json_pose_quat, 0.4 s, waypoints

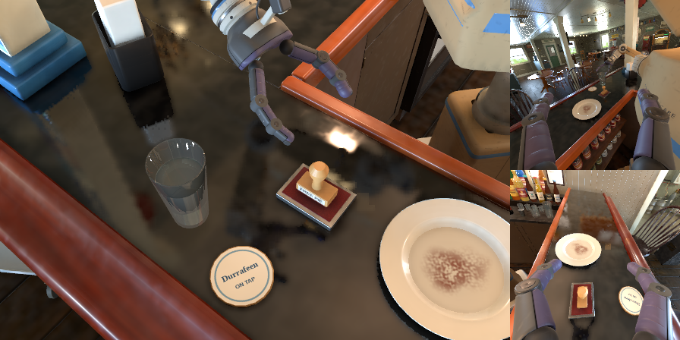R 255 -502 228, 71 53 -47, 63 -77 10, 102, tips 0 -60 146, 0 59 147. L 283 113 387, 2 -100 -7, -99 -1 -11, 126, tips 0 75 146, 0 -74 147. Camera 663 -607 696, -57 3 -82, 12 99 -4
{"right": {"position": [0.255, -0.502, 0.228], "rotation": [0.135, -0.797, -0.313, -0.499], "gripper": 0.102, "thumb": [0.000, -0.060, 0.146], "index": [0.000, 0.059, 0.147]}, "left": {"position": [0.283, 0.113, 0.387], "rotation": [0.451, 0.494, -0.540, 0.511], "gripper": 0.126, "thumb": [0.000, 0.075, 0.146], "index": [0.000, -0.074, 0.147]}}

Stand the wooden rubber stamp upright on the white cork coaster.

{"right": {"position": [0.255, -0.497, 0.208], "rotation": [0.081, -0.764, -0.498, -0.403], "gripper": 0.090, "thumb": [0.000, -0.057, 0.146], "index": [0.000, 0.054, 0.146]}}
